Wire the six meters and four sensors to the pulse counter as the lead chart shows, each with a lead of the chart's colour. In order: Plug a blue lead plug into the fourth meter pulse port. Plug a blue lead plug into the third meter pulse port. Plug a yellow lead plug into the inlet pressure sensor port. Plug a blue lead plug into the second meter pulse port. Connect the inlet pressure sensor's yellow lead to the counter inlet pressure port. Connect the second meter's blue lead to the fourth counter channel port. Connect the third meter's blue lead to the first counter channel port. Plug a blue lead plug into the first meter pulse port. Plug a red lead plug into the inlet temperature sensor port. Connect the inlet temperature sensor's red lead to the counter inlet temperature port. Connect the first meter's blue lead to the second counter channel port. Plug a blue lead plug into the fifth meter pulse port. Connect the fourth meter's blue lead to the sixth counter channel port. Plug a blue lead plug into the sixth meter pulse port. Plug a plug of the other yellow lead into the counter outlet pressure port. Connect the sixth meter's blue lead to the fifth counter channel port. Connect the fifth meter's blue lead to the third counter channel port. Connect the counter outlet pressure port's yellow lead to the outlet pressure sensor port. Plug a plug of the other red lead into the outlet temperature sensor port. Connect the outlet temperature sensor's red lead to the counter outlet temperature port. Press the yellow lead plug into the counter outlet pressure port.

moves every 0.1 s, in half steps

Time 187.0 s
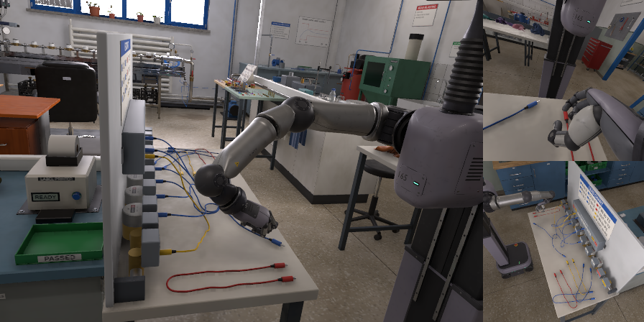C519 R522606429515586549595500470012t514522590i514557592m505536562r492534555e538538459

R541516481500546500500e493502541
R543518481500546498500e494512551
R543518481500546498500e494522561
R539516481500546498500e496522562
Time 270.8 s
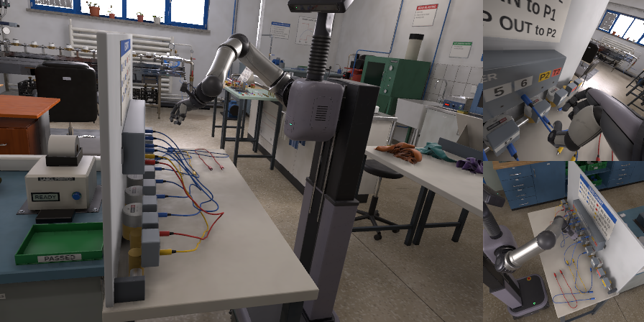C519 R447573540460588475446499584013t514521590i515557592m505537562r491534555e496501594

R567562535504454496500
R567564535504454496500
R567564533504454496500
R566564531502452496500
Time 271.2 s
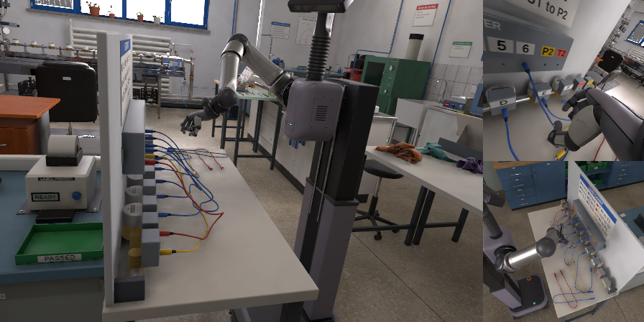C519 R459585546470590467424499565013t514522590i515557592m505537562r491534555e496501604

R562566532502452498500
R558570530504454498500
R546582523504454498500
R531594514504454498500
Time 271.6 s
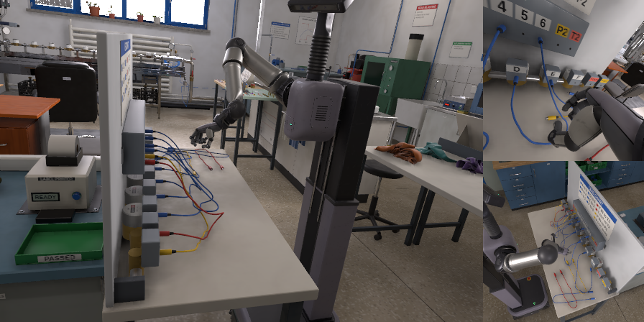C519 R469595551481590462410499544013t514522590i515557592m505537562r491534555e494505611

R517600507504456498500
R506594504504460498500
R502570502502472500500
R502544500
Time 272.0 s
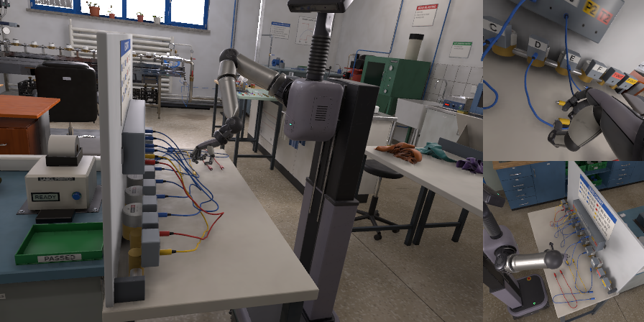C519 R472614553493591460401500517013t514522590i515557592m505537562r491534555e489516611

R502520498
hold
hold
hold
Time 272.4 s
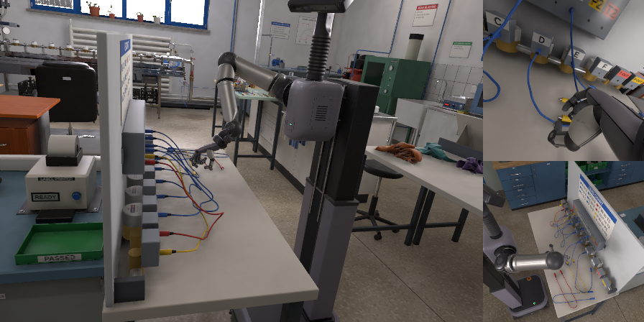C519 R472617552494591460401500515013t514522590i515557592m505537562r491534555e488519611

R499508488
R498518478
R498528470
R498532470
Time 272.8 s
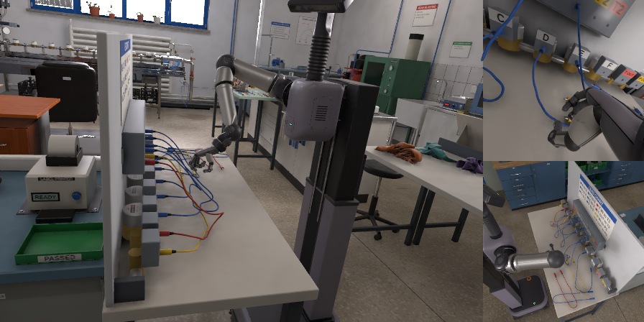C519 R472620550494591460401500516013t514522590i515557592m505537562r491534555e486521607

R498532476
R501526484
R501516490
hold
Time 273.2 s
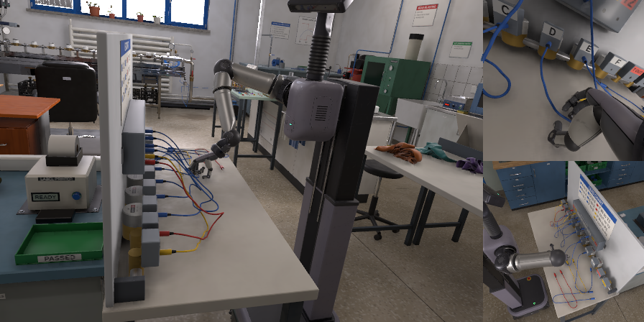C519 R471625546494591460401500515013t514522590i515557592m505537562r491534555e485526603

hold
Rt500504500i500495500
Rt500505500
Ri500494500
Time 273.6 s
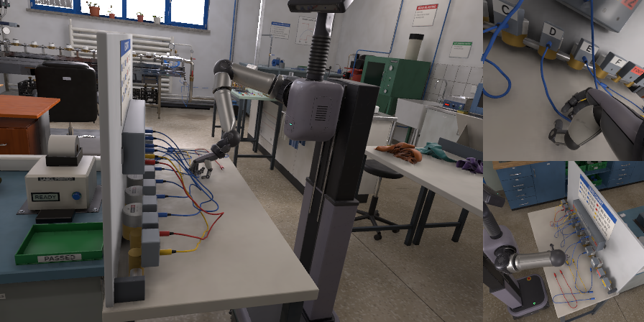C519 R471625546494591460401500515007t514525590i515553592m505537562r491534555e485526603

Ri501494500
Ri501494500
Rt500501500i501494500
Rt500502500i500494499
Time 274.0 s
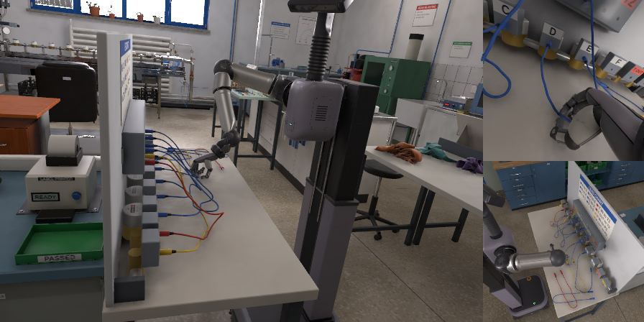C519 R471625546494591460401500515003t514527590i516547592m505537562r491534555e485526603

Rt500503500i500495499
Rt500504500i501495499
Rt500504500i501496499
Rt500505500i501495499
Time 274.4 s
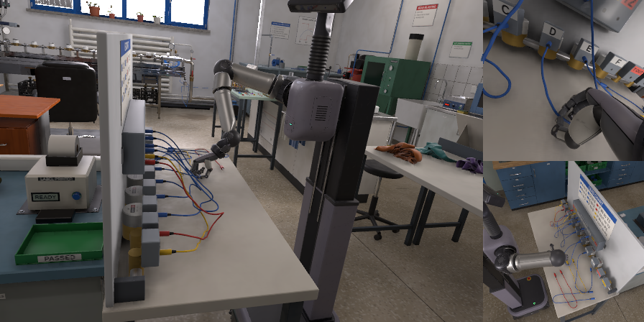C519 R471625546494591460401500515000t515530591i516543592m505537562r491534555e485526603

Rt500505499
Rt500501499i500499499
Rt500505497i500495496m500500499
Rt500508495i501492494m500500497r500500498
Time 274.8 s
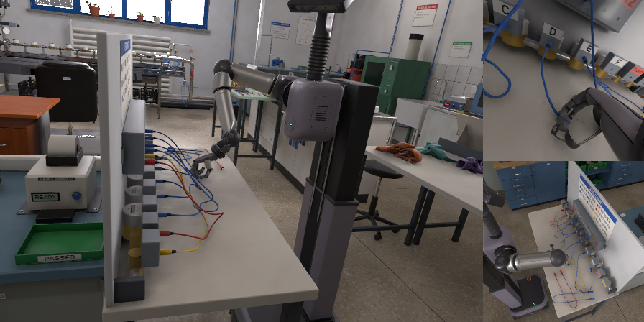C519 R471625546494591460401500515000t515530591i516542592m505537562r491534555e485526603

Rt501510495i502490493
Rt501510495m500500497r500500498
Rm500500497r500500498
Rr500500498
Rm500500497r500500498
Rr500500498
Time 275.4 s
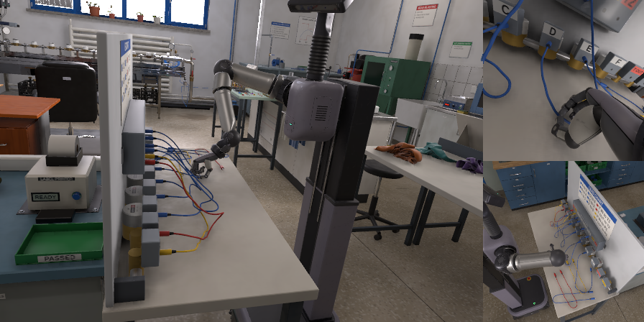C519 R471625546494591460401500515000t515531591i517542592m505537557r491534551e485526603

Rm500500497r500500498
Rr500500498
R500496500m500500498r500501498
R502492498m500501498r500501498
R506484494500504498500
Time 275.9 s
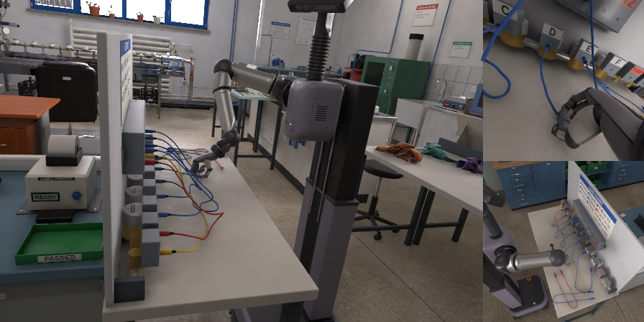C519 R471625546494591460401500515000t515531591i517542592m505537554r491535549e485526603

R513478487500512498500r500501498e501492492
R522474476500522500500
R532476468502530500500r500501499
R534482466502530500500
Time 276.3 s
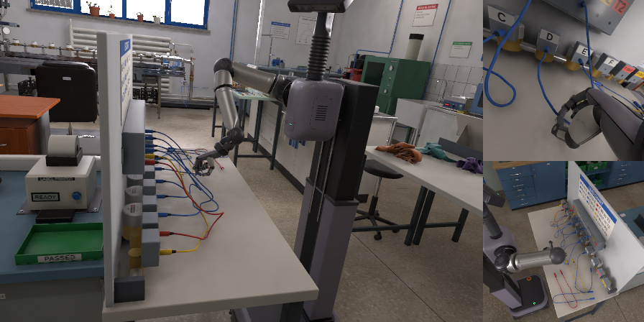C519 R474621543490591461404501527000t515531591i517542592m505538553r491536547e485525599

R530490466502528500500
R526494470500524500500
R526496470500524500500
R524500468500524500500
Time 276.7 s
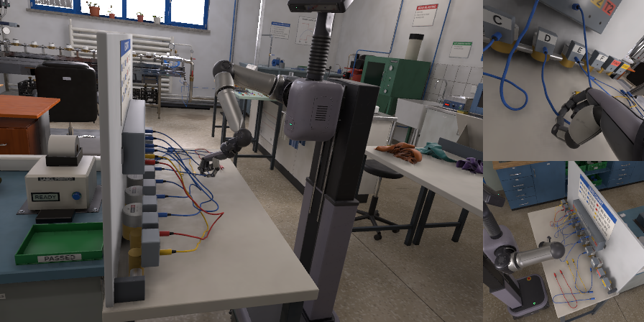C519 R478619538484592463409501540000t515531591i517542592m505538553r491536547e485527591

R522504466500524500500
R522504466500524502500
R522506464500524502500
R523514458500528500500
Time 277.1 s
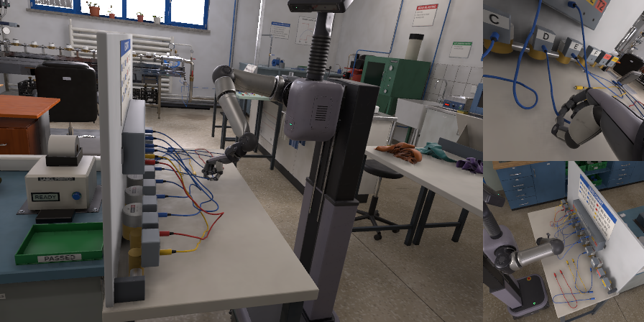C519 R482620532478592467417500555000t515531591i517542592m505538553r491536547e486532582

R525522452500532500500
R525530456500528500500
R524532466500520500500i502491494
R521524481500510500500t500505497i500496496m500500502r500499502
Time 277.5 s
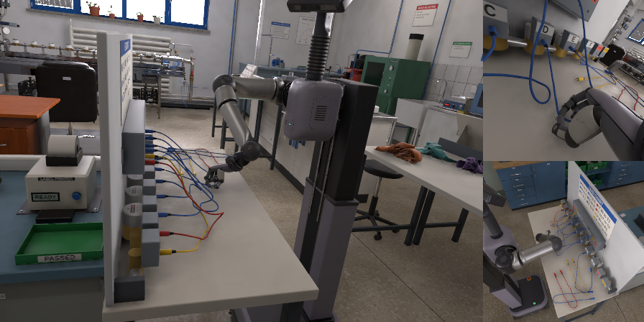C519 R484624524472591471428500569000t515532591i516543592m505538553r491536547e488539572

Rt500496499i499505498m500500505r500499504
Rt500490501i499512500m500498507r500498508
Rt500488502i499511500m500499507
Rt499492501i499507499m500499505
